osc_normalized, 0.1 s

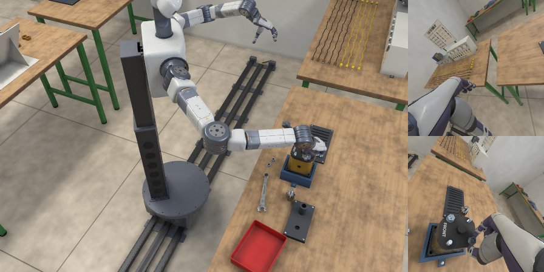R 583 -531 183, -1 -1 -100, 91 42 -1, 11, tips 16 29 124, 16 65 126, 6 45 63, -10 43 56, -22 42 51. L 590 205 298, 0 0 -100, -100 0 0, 96, tips 15 12 123, 21 -106 124, 4 -106 125, -13 -107 122, -28 -104 102. Base. Camera 9 -1438 1372, 9 68 -73, 99 -17 -3

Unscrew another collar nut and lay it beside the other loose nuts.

[-0.002, 0.004, -0.001, 0.000, -0.002, -0.219, 0.77, 0.000, 0.000, 0.000, 0.000, 0.000, 0.000, 0.000, 0.000, 0.019, 0.000, -0.007, 0.020, -0.001, -0.006, 0.016, 0.000, 0.000, 0.000, 0.000, 0.000, 0.000, -1.00, 0.000, 0.000, 0.000, 0.000, 0.000, 0.000, 0.000, 0.000, 0.000, 0.000, 0.000, 0.000, 0.000, 0.000, 0.000, 0.000, 0.000, 0.000]
